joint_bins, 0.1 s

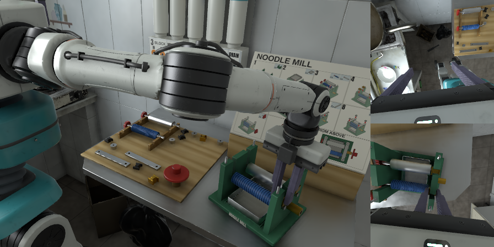R joints 51 97 -70 76 -80 73 -4, 300 -674 119, 0 1 -100, -31 -95 -1, 24. L joints 132 55 -95 116 -55 105 -115, 331 230 406, 0 0 -100, 0 -100 0, 128. Torso joints 402. Base. Camera -250 -695 578, 77 42 -47, 49 -87 2

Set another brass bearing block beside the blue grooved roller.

128 128 128 128 127 128 129 1 128 128 128 128 128 128 128 255 128 128 128 128
